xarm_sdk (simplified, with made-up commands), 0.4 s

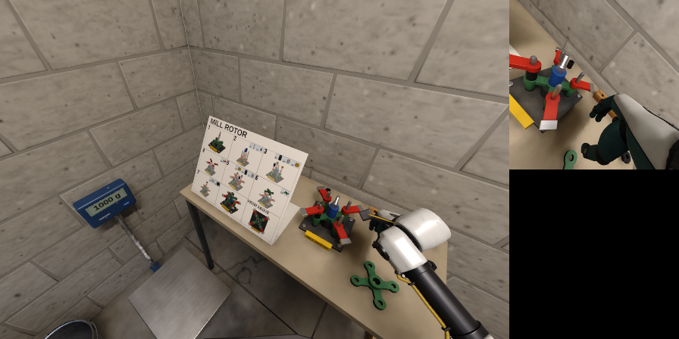R 402 -400 125, 0 1 -100, 91 -42 -1, 47, tips 15 16 124, 23 78 126, 7 78 125, -10 40 66, -21 39 59. Base. Camera 76 -9 696, 76 -3 -65, -4 -100 0
arm.set_servo_cartesian([402.4, -400.3, 125.0, -179.5, -0.6, 65.1])
arm.set_gripper_position(419)
arm.move_thumb(14.6, 15.5, 124.3)
arm.move_index(23.3, 77.9, 125.6)
arm.move_middle(6.6, 77.8, 125.1)
arm.move_ring(-9.8, 40.3, 66.0)
arm.move_little(-21.5, 39.2, 59.3)
base.move(0.0, 0.0, 0.0)

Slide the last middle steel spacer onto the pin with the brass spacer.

arm.set_servo_cartesian([381.8, -478.3, 68.2, -179.8, -0.1, 53.0])
arm.set_gripper_position(418)
arm.move_thumb(14.7, 16.2, 124.3)
arm.move_index(23.3, 77.7, 125.5)
arm.move_middle(6.6, 77.2, 125.1)
arm.move_ring(-9.9, 40.2, 65.3)
arm.move_little(-21.3, 39.2, 59.4)
base.move(0.0, 0.1, 0.0)
